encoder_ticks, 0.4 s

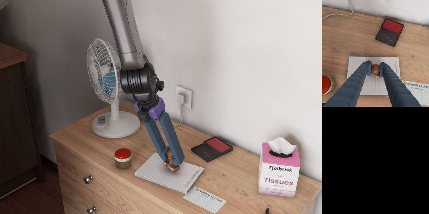R joints 95 50 118 -66 -18 27, 76 -739 877, 25 -35 -90, -82 -58 0, 24. Torso joints 306. Camera -1059 -300 1748, 83 -29 -48, -33 -94 0
3133,2612,3393,1299,1844,2357,24,306

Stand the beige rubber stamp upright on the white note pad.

3135,2631,3392,1323,1842,2328,16,306
